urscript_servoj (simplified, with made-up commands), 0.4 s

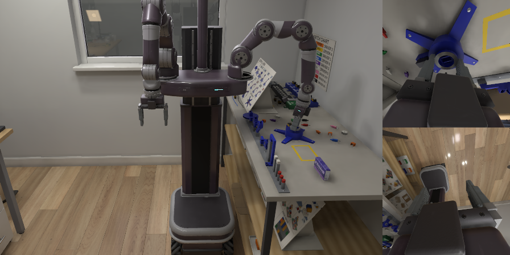R joints 8 18 24 123 0 16 -8, 343 -228 192, 0 0 -100, 0 -100 0, 94. L joints 77 38 39 96 -9 16 -9, 120 484 61, -7 -12 -99, 86 -51 0, 54. Torso joints 796. Base. Camera 1550 -84 725, -91 1 -42, 2 100 -1
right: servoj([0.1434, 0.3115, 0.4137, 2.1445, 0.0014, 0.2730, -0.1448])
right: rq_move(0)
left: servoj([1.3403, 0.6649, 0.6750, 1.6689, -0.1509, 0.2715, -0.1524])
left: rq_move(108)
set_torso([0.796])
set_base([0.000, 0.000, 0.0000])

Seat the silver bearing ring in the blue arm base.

left: servoj([1.3391, 0.6865, 0.6808, 1.6521, -0.1575, 0.2600, -0.1442])
left: rq_move(135)
set_base([0.000, 0.000, 0.0001])
